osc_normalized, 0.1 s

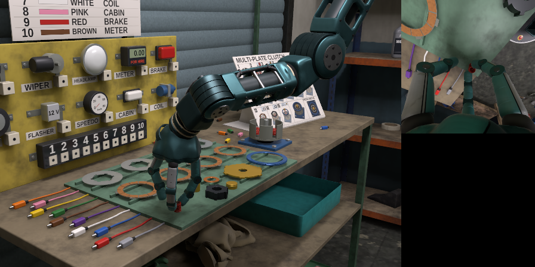R 338 411 47, 9 0 -100, -100 0 -9, 26, tips 0 -31 152, 14 8 155, -15 9 155. Base. Camera -205 1055 414, 57 -78 -26, -80 -60 1

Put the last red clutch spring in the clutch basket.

[0.010, -0.056, 0.040, 0.002, 0.000, -0.013, 0.85, 0.000, 0.000, 0.000, 0.000, 0.000, 0.000, 0.000, 0.000, 0.000, 0.000, 0.000, 0.000]
